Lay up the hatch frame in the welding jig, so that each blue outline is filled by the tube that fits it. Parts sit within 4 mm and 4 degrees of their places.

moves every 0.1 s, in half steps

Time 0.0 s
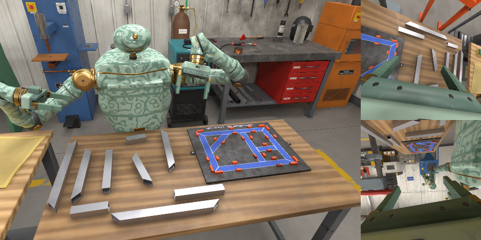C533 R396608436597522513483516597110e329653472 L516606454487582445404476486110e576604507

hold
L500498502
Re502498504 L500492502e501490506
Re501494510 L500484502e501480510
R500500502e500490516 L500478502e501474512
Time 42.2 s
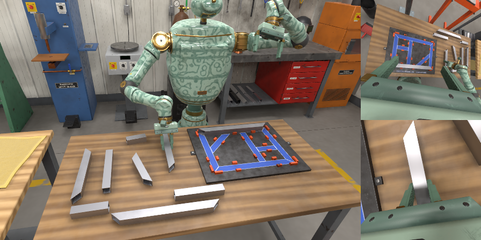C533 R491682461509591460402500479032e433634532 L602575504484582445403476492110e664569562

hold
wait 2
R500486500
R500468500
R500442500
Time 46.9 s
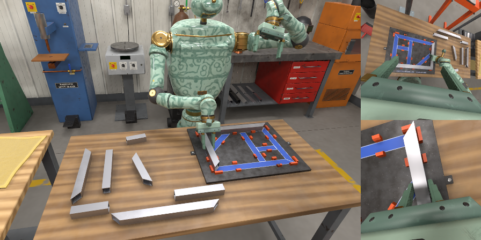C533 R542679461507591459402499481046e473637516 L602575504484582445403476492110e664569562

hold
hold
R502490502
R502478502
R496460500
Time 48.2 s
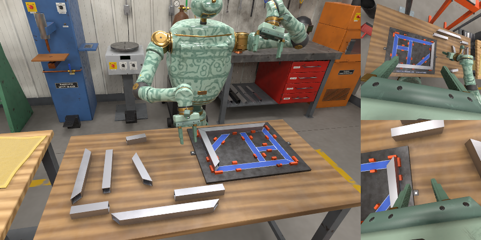C533 R512660446512590459405499470052e452628513 L602575503484582445403476492110e664569562

R374498453496486498500
R370500458498486498500
R369502462498488500500
R375504469496488500500
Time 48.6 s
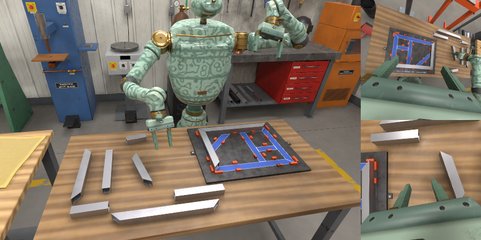C533 R485661436517590460408500460052e436623518 L602575503484582445403476492110e664569562

R380506476496488500500
R393504483498490500500
R419504490498492500500
R448504495
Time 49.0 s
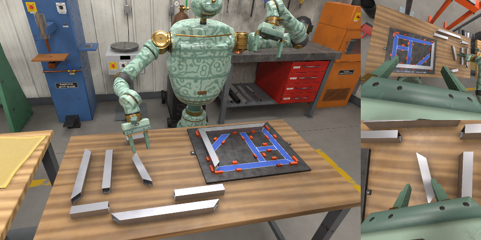C533 R463662432521589460412500453052e428620523 L602575503484582445403476492110e664569562

R472504497
R490502499500498500500
hold
hold
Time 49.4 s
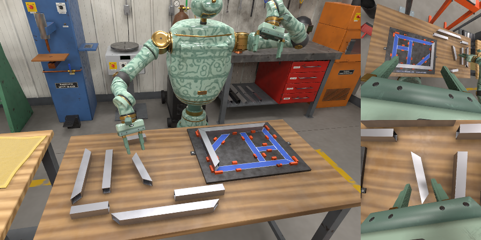C533 R459663432522589460412500452052e427619523 L602575503484582445403476492110e664569562

R500500502
hold
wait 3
R500498500e494490497
Re486476497
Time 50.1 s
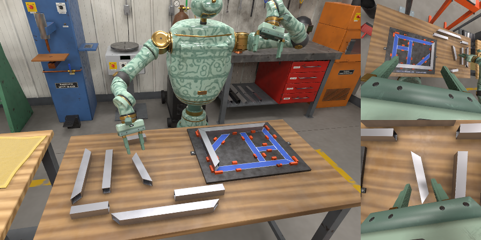C533 R459663432522589460412500452052e426619523 L602575503484582445403476492110e664569562

Re480466496
Re481464494
Re484464494
Re486464495
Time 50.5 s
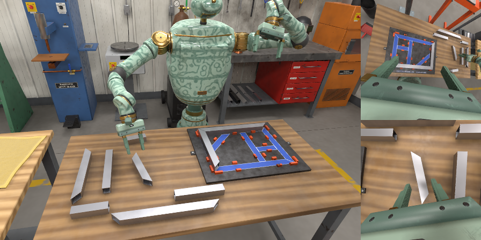C533 R459663432522589460412500452052e422611522 L602575503484582445403476492110e664569562

hold
hold
hold
hold
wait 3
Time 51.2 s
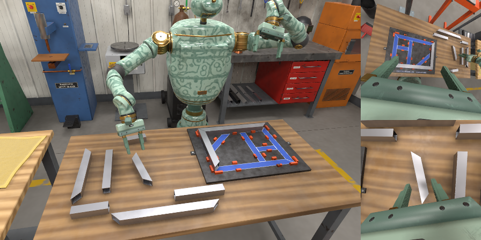C533 R459663432522589460412500452052e421609522 L602575503484582445403476492110e664569562

R502508498
R507520493
R512542485
R514560479e534522479
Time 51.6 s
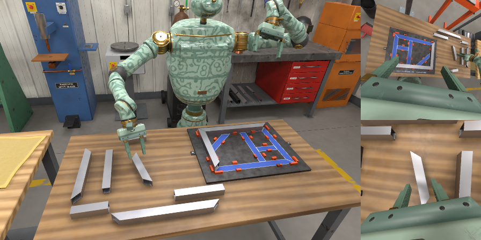C533 R461670430522589460412500452052e424611520 L602575504485582445403476492110e664569562

R514568477500498502500e540524478
R512564477
R510546485
R505526490
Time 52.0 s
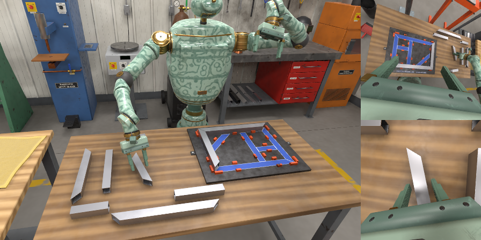C533 R463681425522589461413500451052e433616516 L602575503485582445403476492110e664569562

R500510496
R500504500
hold
R502498502500500500460
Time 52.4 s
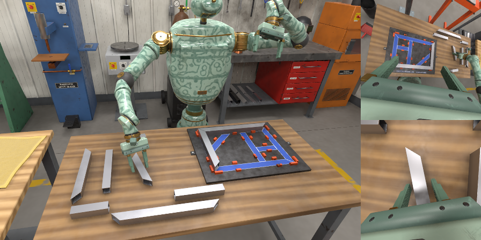C533 R464682425522589460413499451052e434617516 L602575503485582445403476492110e664569562

R500498500500500500460
R500500500500500500460
hold
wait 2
R500484500
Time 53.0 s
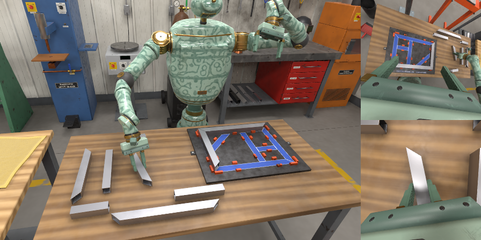C533 R464682425522589460413499451032e434617515 L602575503484582445403476492110e664569562

R500466500
R500440500
R504424504500502498500
R517422512500508498500
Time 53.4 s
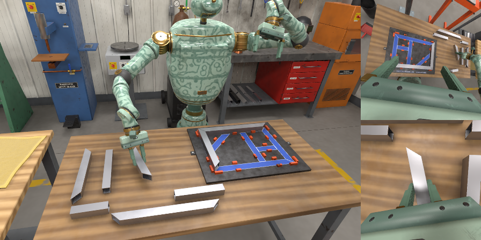C533 R464672425522589460413500452032e430613516 L602575503484582445403476492110e664569562

R536432522500518500500
R565456537502530500500
R591478552502540500500
R608492559502544500500
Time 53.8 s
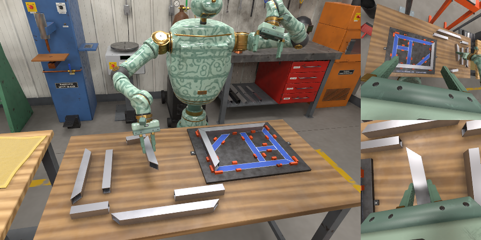C533 R476662432513589457404499471032e428610516 L602575503485582445403476492110e664569562

R616496564502546500500
R618500566500546500500
R620500569500542500500
R618502568502538498500
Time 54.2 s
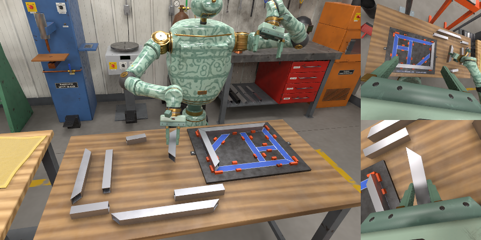C533 R501661446498589454400499503032e441615510 L602575503485582445403476492110e664569562

R618502568502536498500
R619504571500532500500
R618506568500528500500
R614508566500524500500
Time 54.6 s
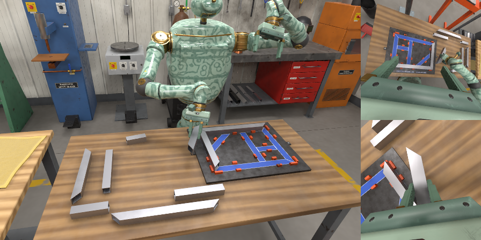C533 R526662460488589456404500527032e463620505 L602575503485582445403476492110e664569562

R603508559502520500500
R582506547500514500500
R561506536500508500500
R534504522500504498500
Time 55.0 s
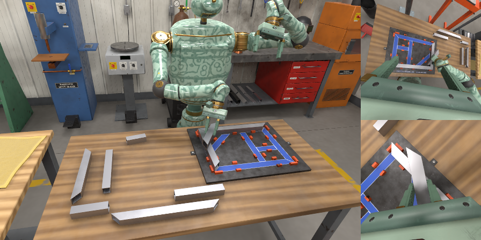C533 R544664471482589458407499537032e482622506 L602575503485582445403476492110e664569562

R515502510
R504500504
R500500502
hold
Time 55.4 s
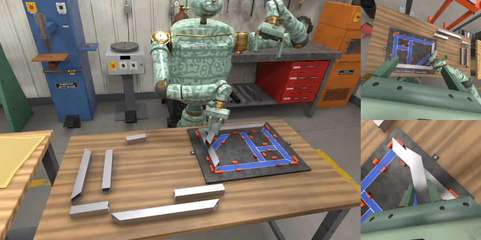C533 R546664472483589458407500537032e484622506 L602575503484582445403476492110e664569562

hold
R500498500500502500500
B499505496
B499515488
B498525479
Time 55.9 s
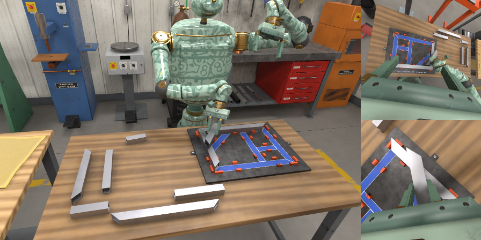C533 R546664472482589459408500540032e485622507 L602575503484582446403477493110e666569561

B497534472
B497540468
B497544465
B497544464
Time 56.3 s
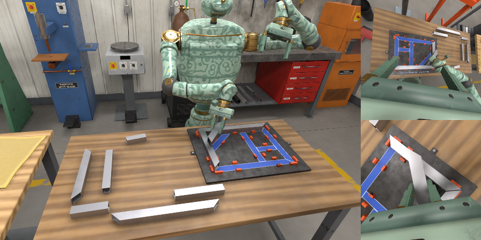C533 R551664475478589460412500548032e493622516 L610575501479582447403476502110e678569553

B497541466
B497536471
B498529477
R498498502 B499519485
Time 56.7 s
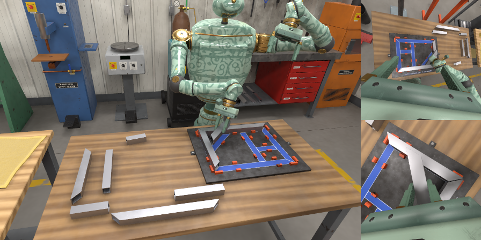C533 R556664478475589462417500555032e501622523 L617575498474582449403476511110e689569544

B499508493
hold
hold
hold
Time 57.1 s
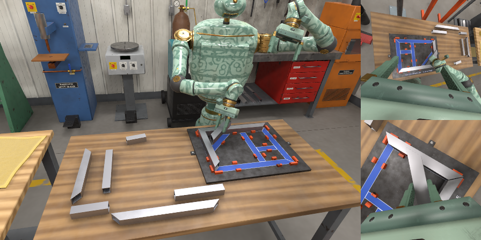C533 R556664478475589463417500556032e502622525 L617575498474582450404476512110e690569543

hold
hold
hold
hold
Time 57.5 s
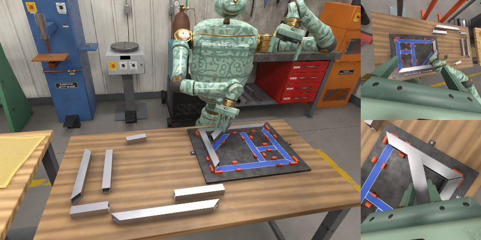C533 R556664478474589463417500556032e502622524 L617575498474582450404476512110e690569543

hold
R508510501498498502500
R516522502496496504500
R512528501
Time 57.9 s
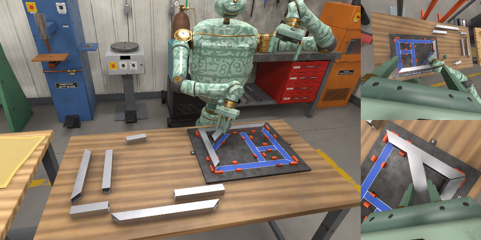C533 R558667478474588461417500555032e504623525 L617575498474582450404476512110e690569543

R504526500
R498526502
R496524504
R493520505
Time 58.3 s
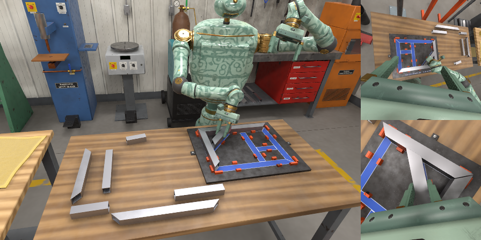C533 R558673479474588461416500555032e504625527 L617575498474582450404476512110e690569543

R496514504
R498512504
R498512502
R498512500
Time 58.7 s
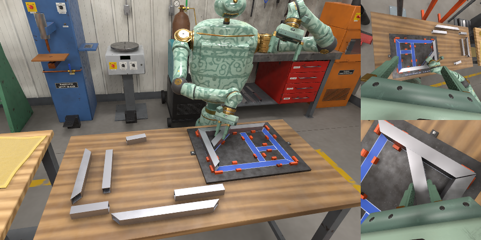C533 R557676479474588461416500555032e504627527 L617575498474582450404476512110e690569543

R500510500
R500506502
R500504502
hold
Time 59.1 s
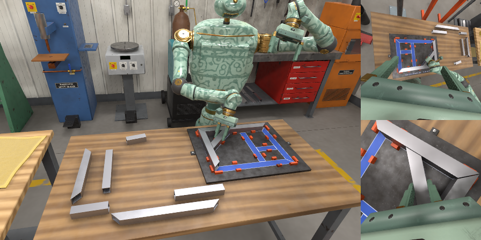C533 R557678479474588461416500555032e504627528 L617575498474582450404476512110e690569543

hold
R500502502500500500514
hold
R500500500
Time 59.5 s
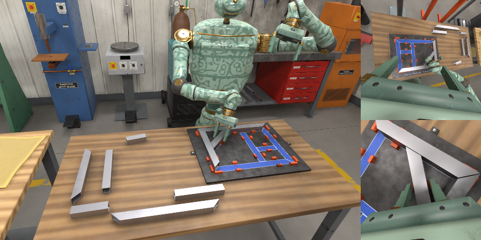C533 R557678479474588461416500555046e504627528 L617575498474582450404476512110e690569543

hold
R500496500
R500486502
R498470500
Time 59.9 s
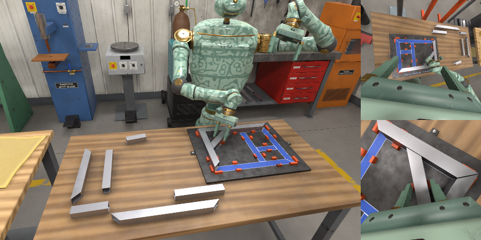C533 R557676479474588461416500555046e504627528 L617575498474582450404476512110e690569543

R492452499
R482442500502502500506
R456438497
R426444494500506500500e435474491
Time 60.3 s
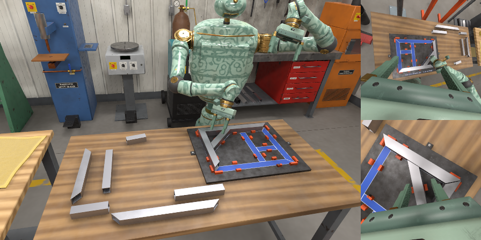C533 R551665479474588461417500556052e499624526 L618575498473582450404476512110e690569543

R396464495500510500500
R376482497502514500500
R367494498502516500500
R365498502502518500500
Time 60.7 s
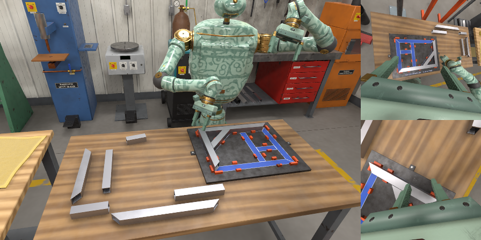C533 R525661478470589465423500564052e479620529 L617575498473582450404476512110e690569543

R365500504502520500500
R365500504502524498500
R367500506500526498500
R369502507500526500500
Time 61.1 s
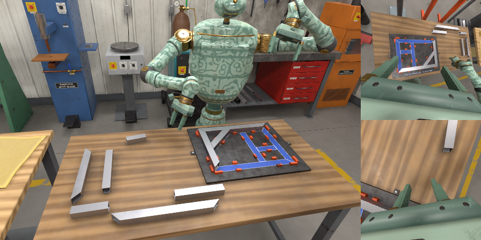C533 R496661479466589471435500576052e460617539 L617575498474582450404476512110e690569543

R367502506502530500500
R368504509502532498500
R374506509500530500500
R384506510500528500500
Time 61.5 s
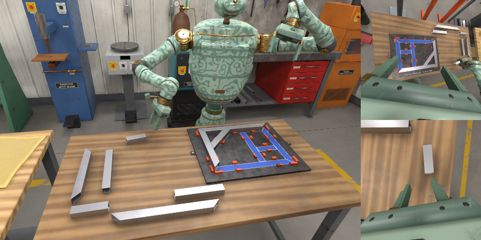C533 R469663481461590480454500589052e448612549 L617575498474582450404476512110e690569543

R409506509500524500500
R435506507500518500500
R461504504500510500500
R482502502500504500500
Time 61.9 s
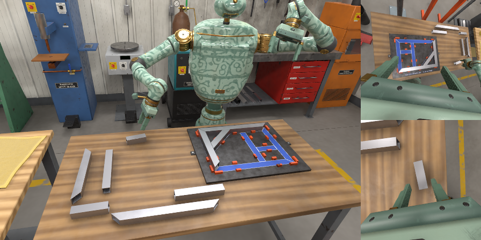C533 R456664482460590485464500593052e444610554 L617575498474582450404476512110e690569543

R494500501500502500500
hold
hold
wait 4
R498508500
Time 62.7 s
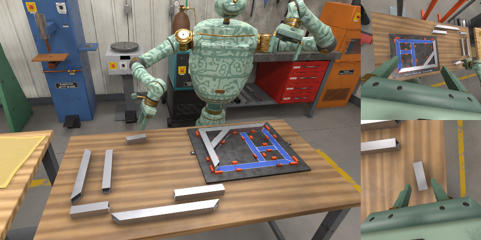C533 R455664482459590485465499594052e444610554 L617575498474582450404476512110e690569543

R496518498
R489536493498498500500
R481552490
R477560490
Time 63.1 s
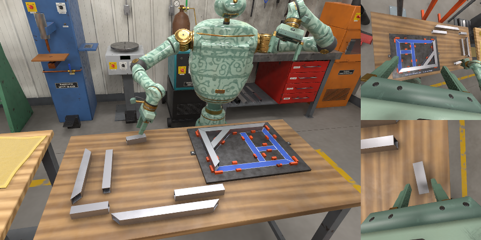C533 R453671480460590484464500593052e445613554 L617575498474582450404476512110e690569543

R477556490
R483542494
R490524497
R496508500
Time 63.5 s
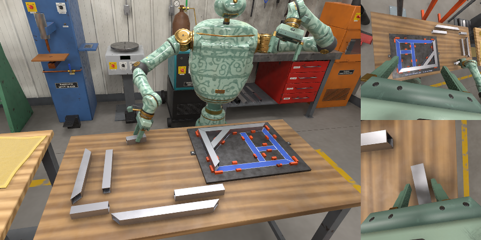C533 R450681479460590484464500593052e447616554 L617575498474582450404476512110e690569543

hold
hold
R502500500500500500460
R500500500500500500460
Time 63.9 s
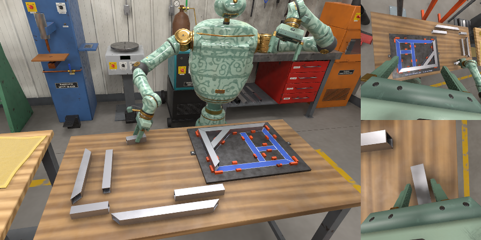C533 R449681479460590484464500593035e447616554 L617575498474582450404476512110e690569543

R500500500500500500465
hold
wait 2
R500486502
R500468502
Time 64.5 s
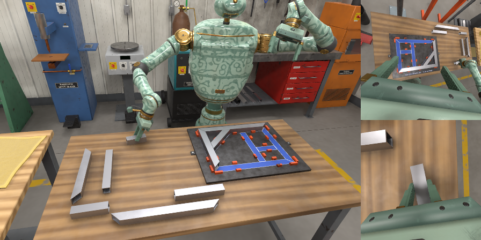C533 R449680479460590484464500593032e447616554 L617575498474582450404476512110e690569543

R500444500500498500500
R504430498500496500500
R515428493500490500500
R531436489500480500500
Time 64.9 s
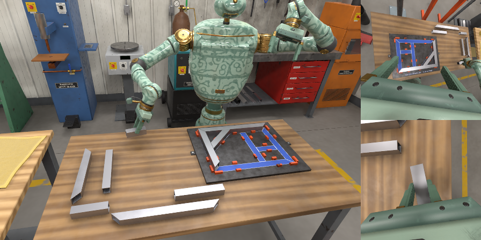C533 R451667478461590483460500592032e444611554 L617575498474582450404476512110e690569543

R554458479500464500500
R578478470500450500500
R592492463500440500500
R598498462500434500500
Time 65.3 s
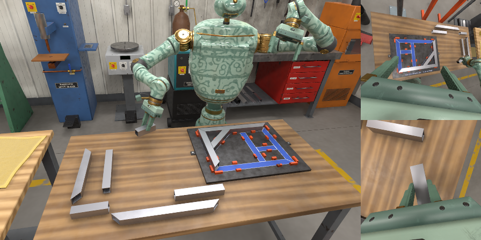C533 R466661472468590471432500573032e446611551 L617575498474582450404476512110e690569543

R602500462498432500500
R600498464498434500500
R600498466498434500500
R600498466500434500500
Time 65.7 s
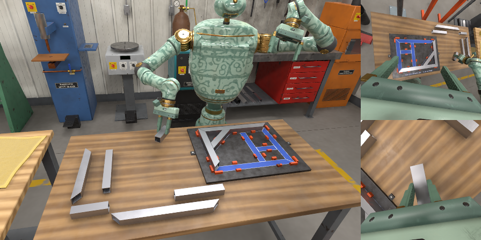C533 R487661464486590459405500532032e452615546 L617575498474582450404476512110e690569543

R602498466500434500500
R602498466498434498500
R602498468498434498500
R600500470498436500500
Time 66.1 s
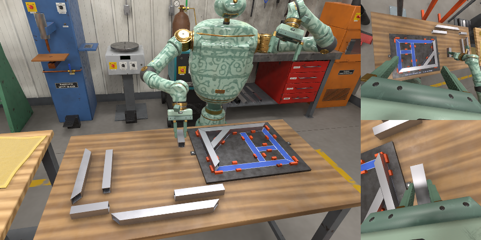C533 R509661457507590458401500483032e462617538 L617575498474582450404476512110e690569543

R602502470498434500500
R600504470498434500500
R595506472498438500500
R585506477498444500500
